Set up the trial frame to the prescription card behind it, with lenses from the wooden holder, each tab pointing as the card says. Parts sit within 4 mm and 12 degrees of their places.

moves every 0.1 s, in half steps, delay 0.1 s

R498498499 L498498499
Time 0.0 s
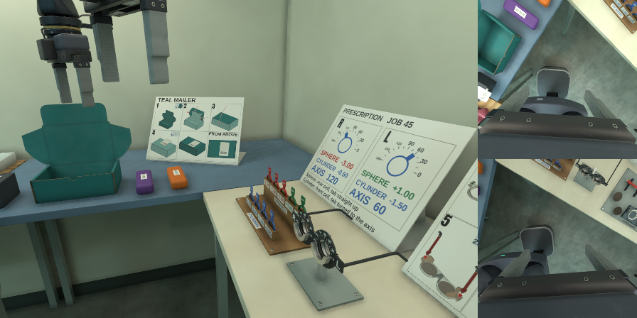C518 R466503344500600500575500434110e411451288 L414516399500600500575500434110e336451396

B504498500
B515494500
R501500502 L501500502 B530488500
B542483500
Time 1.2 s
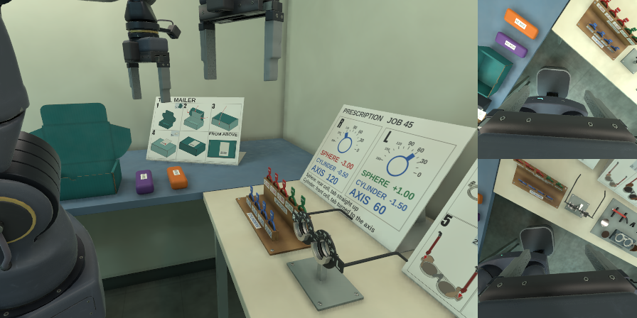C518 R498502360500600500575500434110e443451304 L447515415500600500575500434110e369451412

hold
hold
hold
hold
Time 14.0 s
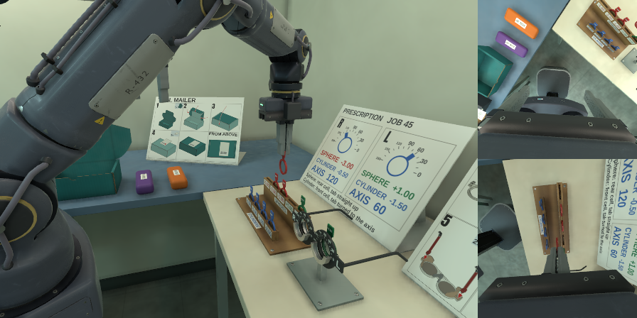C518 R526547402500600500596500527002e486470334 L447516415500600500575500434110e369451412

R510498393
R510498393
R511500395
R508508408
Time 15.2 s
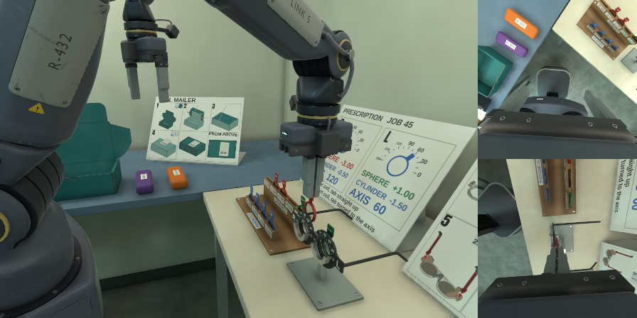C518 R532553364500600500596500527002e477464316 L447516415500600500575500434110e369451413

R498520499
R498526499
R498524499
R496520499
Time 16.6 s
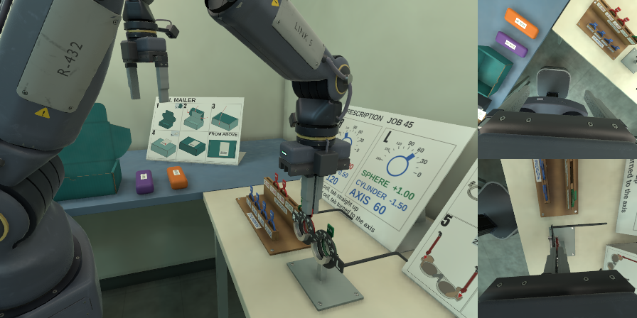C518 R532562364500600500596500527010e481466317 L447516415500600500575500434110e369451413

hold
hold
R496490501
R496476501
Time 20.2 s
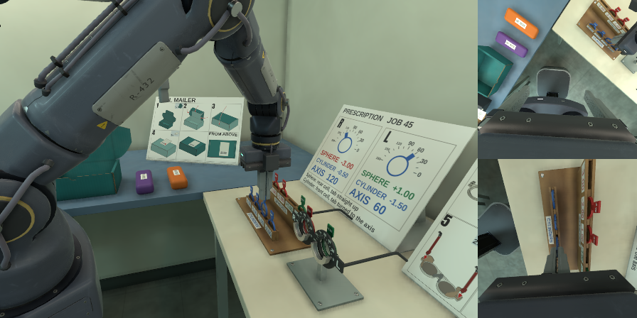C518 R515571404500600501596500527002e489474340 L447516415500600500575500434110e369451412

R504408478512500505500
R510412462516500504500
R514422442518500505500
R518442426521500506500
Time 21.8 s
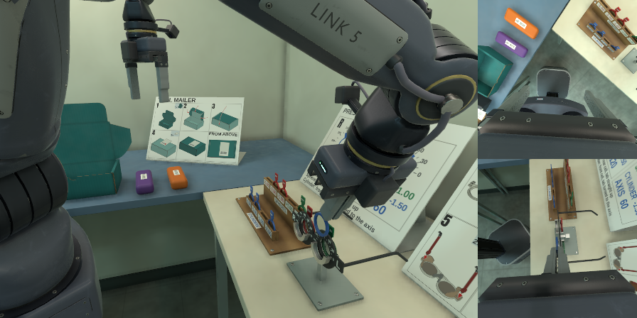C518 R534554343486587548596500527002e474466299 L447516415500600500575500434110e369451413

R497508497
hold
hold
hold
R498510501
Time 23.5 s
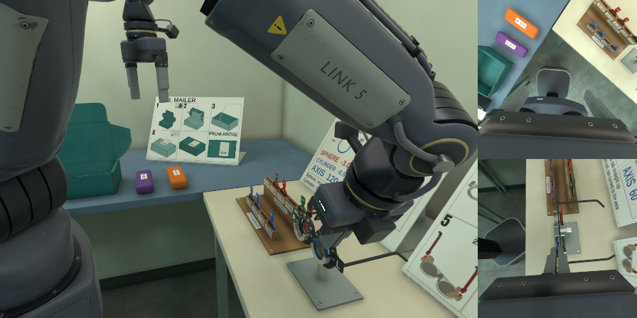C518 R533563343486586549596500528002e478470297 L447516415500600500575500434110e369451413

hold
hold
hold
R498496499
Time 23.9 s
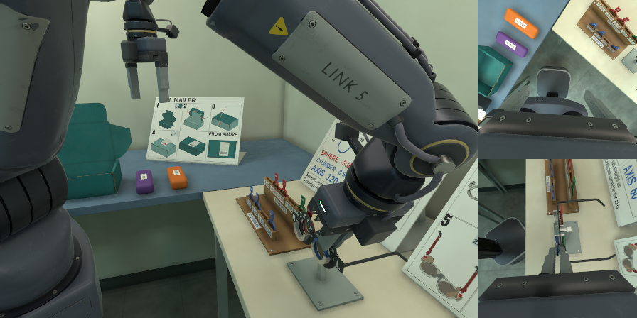C518 R533564343486587548596500528008e478470297 L447516415500600500575500434110e369451413

R500484494
R501474489
R498470499499500498500
R492474515498500499512
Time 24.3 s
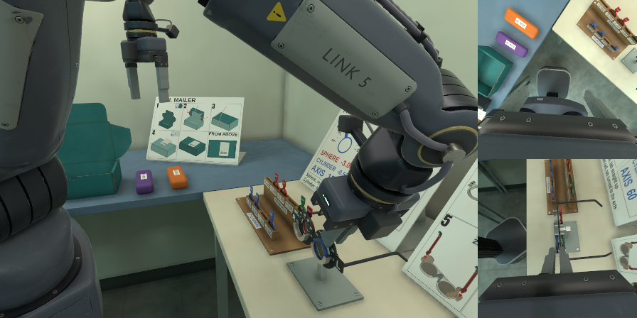C518 R534560341486587548596500527008e477469297 L447516415500600500575500434110e369451413

R483482542494500500500
R478490567491500498500
R474494587491500497500
R471496594488500495500
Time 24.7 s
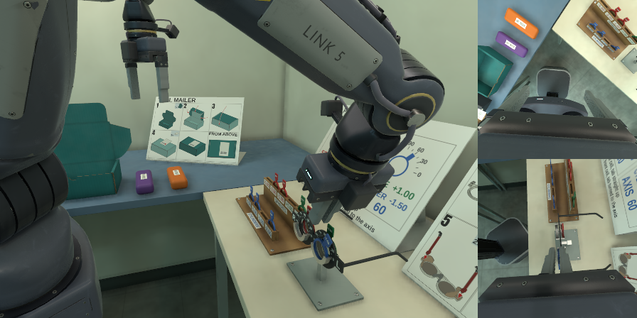C518 R530557355488590543596500527020e475465303 L447516415500600500575500434110e369451413

R470496596486500496500
R470496596484500496500
R471496598484500496500
R470496596484500494500
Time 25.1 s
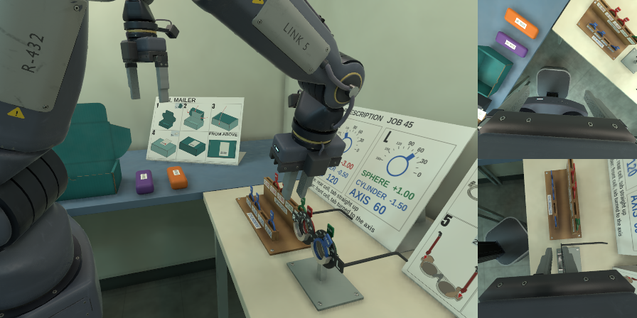C518 R524557374490594533596500528020e476464309 L447516415500600500575500434110e369451413

R470496596484500494500
R471494598484500494500
R470496596484500496500
R470498595484502496500
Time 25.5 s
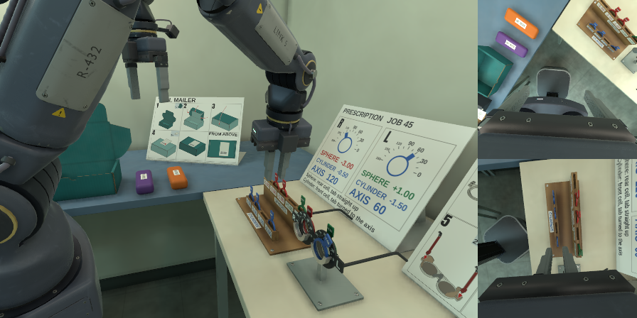C518 R518556395494598521596500528020e481466321 L447516415500600500575500434110e369451412

R472498596484500494500
R471502598486500494500
R471516592486500496500
R473534585486500496500
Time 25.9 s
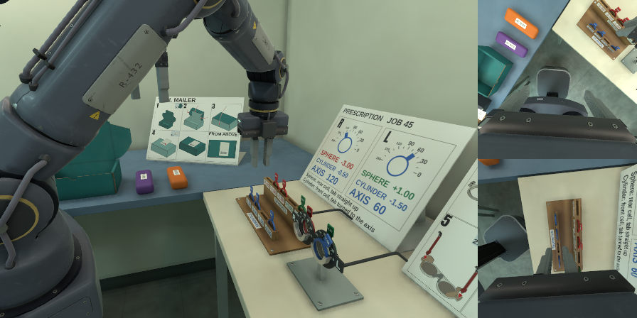C518 R511558419497600508596500527020e485472345 L447516415500600500575500434110e369451412

R478558567488500495500e516550583
R486574544491500497500e515550566
R492574523495500497500e512542547
R497564509498500499500
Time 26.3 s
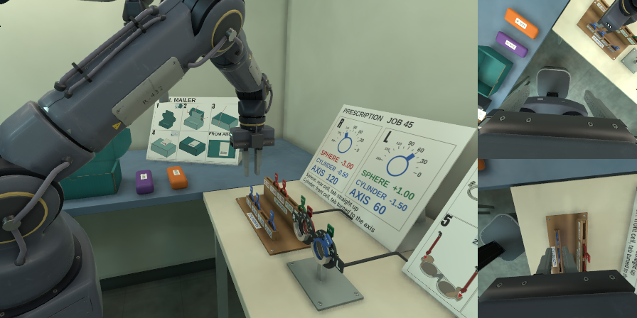C518 R508571429500600500596500527020e487480358 L447516415500600500575500434110e369451412

R498546501
R498530499
R498514499
hold
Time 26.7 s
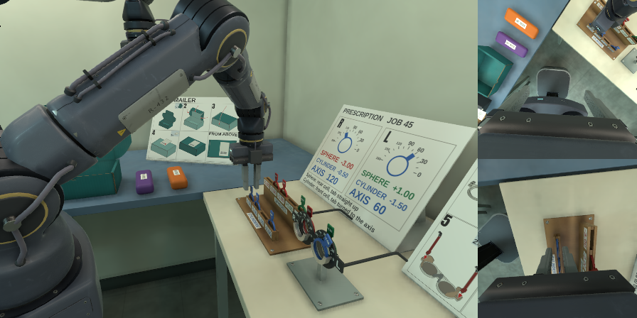C518 R507580430500600500596500527020e489486363 L447516415500600500575500434110e369451412

hold
hold
R498498499500500500480
hold
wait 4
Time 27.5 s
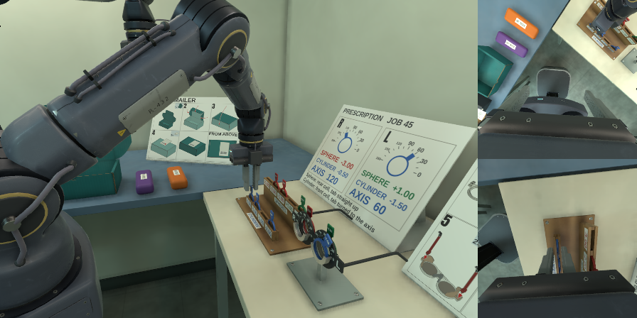C518 R507580430500600500596500527003e489486363 L447516415500600500575500434110e369451412

hold
hold
R498490499
R499474498
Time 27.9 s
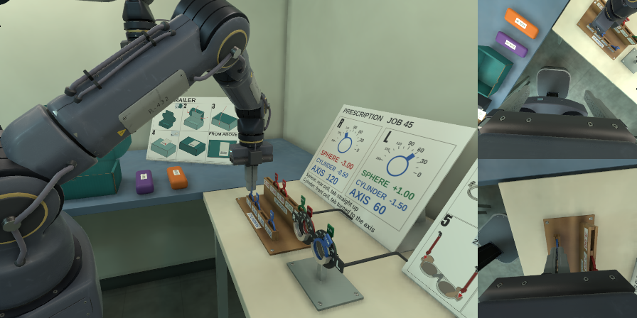C518 R507580430500600500596500527002e489486363 L447516415500600500575500434110e369451412

R498452499
R498428499498500499500
R500410494493500498500
R503404482487500498500
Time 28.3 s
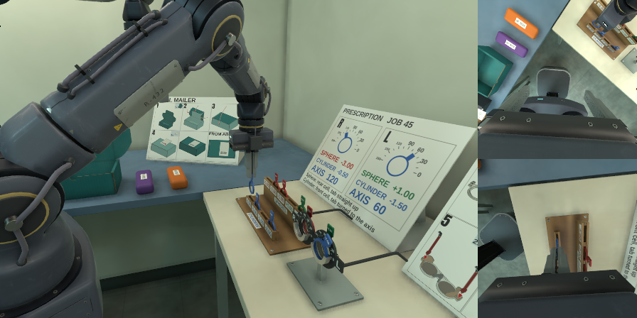C518 R508568430501600498596500527002e487481360 L447516415500600500575500434110e369451412

R508408464484500496500
R512424442482500495500
R521446423479500494500
R524474412479500494500
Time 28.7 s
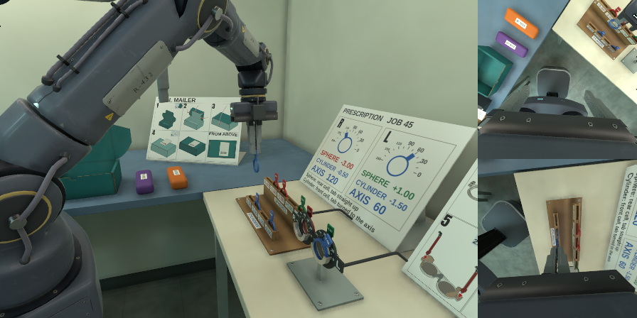C518 R511549418505599485596500527002e482473355 L447516415500600500575500434110e369451412

R524492405477500494500
R525498403477500494500
R525500401477500494500
R524500403480500496500
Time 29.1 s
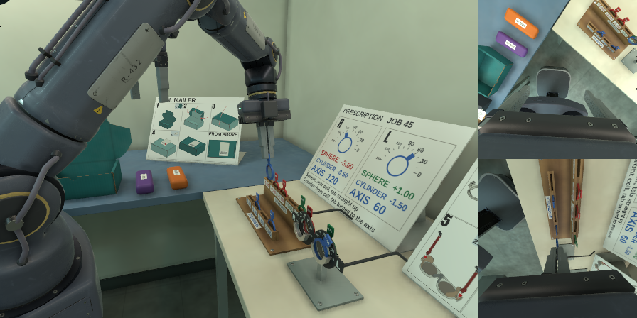C518 R517548399509595471596500528002e481469349 L447516415500600500575500434110e369451412

R525502403480500496500
R527502400480500496500
R525506407484500494500e501492466
R520514419486500496500e504496472
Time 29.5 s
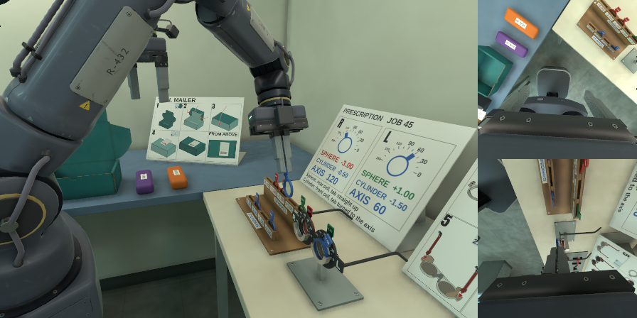C518 R524549376512589456596500528002e480466339 L447516415500600500575500434110e369451412

R514522442491500497500
R505528469495500497500
R500522487
R499508498
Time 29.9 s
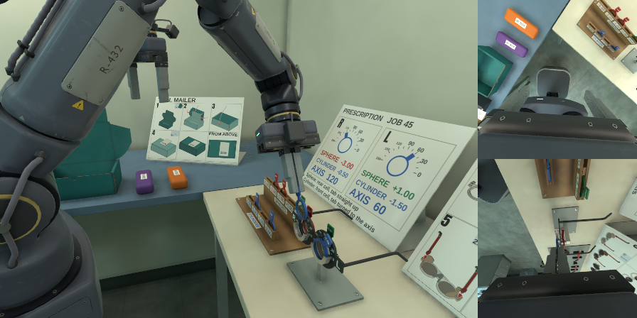C518 R526555367514587452596500527002e481466337 L447516415500600500575500434110e369451413

hold
hold
R496510499
R496520499
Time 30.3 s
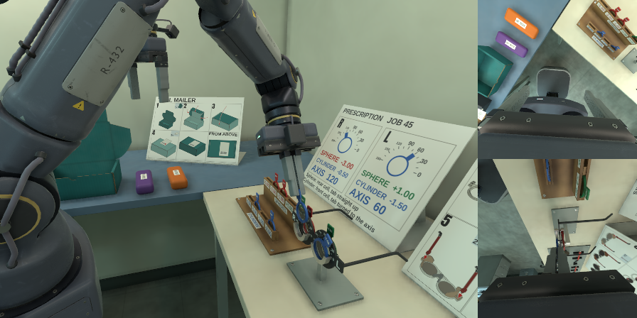C518 R527555367514587452596500527002e481466338 L447516415500600500575500434110e369451412

R498526499
R498524501
R498520501
R498516501
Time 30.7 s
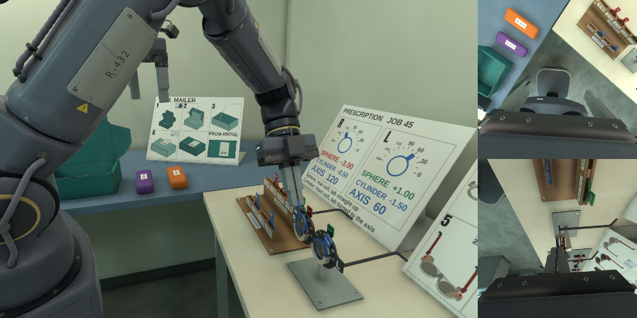C518 R526561367514587452596500527002e483468339 L447516415500600500575500434110e369451412

R498512499
R498508499
hold
hold
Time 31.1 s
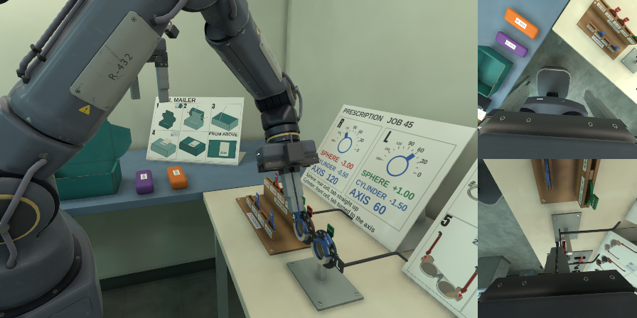C518 R526564367514587452596500527002e484469340 L447516415500600500575500434110e369451412

R496500501500500500510
R496500501500500500507
hold
hold
R498498499
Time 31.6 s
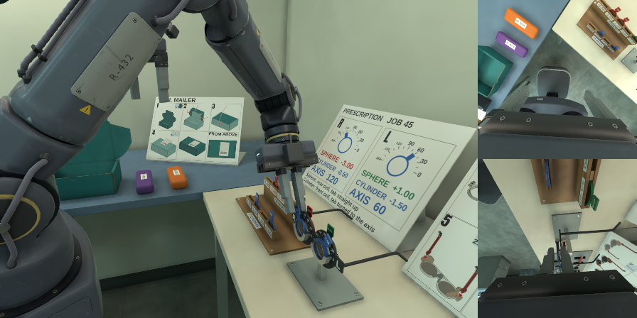C518 R526564367514586452596500528009e484469340 L447516415500600500575500434110e369451413

hold
R498496501
R496482507
R494464516500500500540
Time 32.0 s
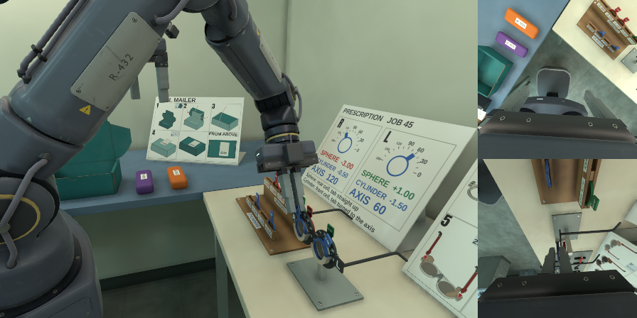C518 R526563368514587452596500527008e483469340 L447516415500600500575500434110e369451412

R493438519500500500540
R492420517500500500540
R495418510500500500540
R495424504500500500540
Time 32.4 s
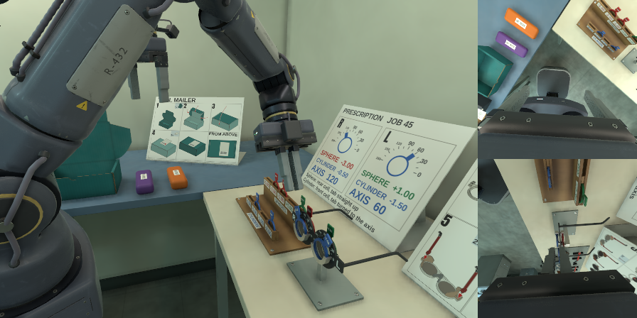C518 R525552371514587452596500527008e480466339 L447516415500600500575500434110e369451412

R496444501500500500540
R498464501500500500540
R499480498498500501540
R498492499498500501531
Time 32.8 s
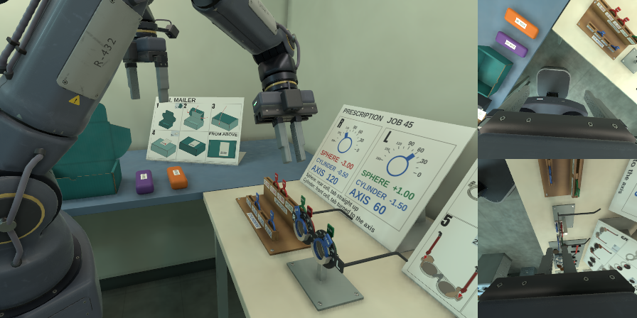C518 R525539372514587452596500528025e477463337 L447516415500600500575500434110e369451412

hold
hold
hold
hold
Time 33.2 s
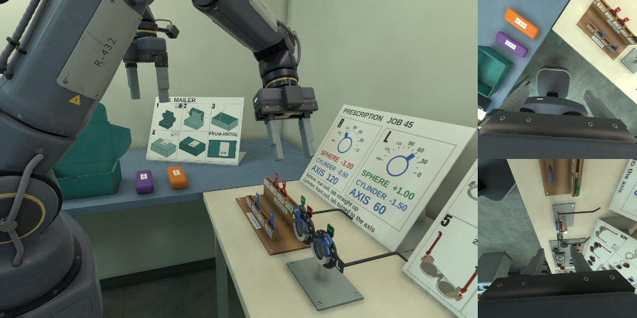C518 R525539372513586452596501528056e477463337 L447516415500600500575500434110e369451413

hold
hold
hold
hold
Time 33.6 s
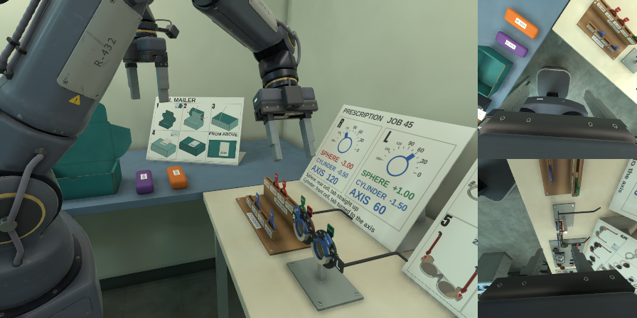C518 R525539372513586452596501528056e477463337 L447516415500600500575500434110e369451412

hold
hold
hold
hold
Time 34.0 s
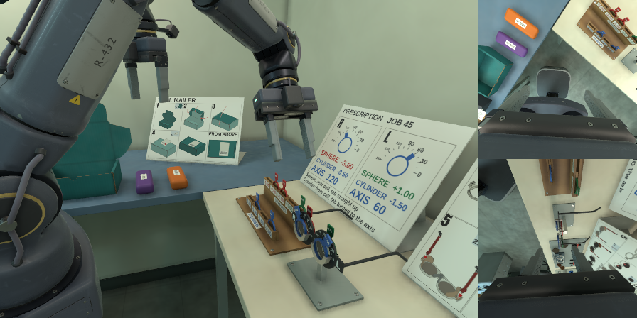C518 R525539372513586452596501528056e477463337 L447516415500600500575500434110e369451412

done
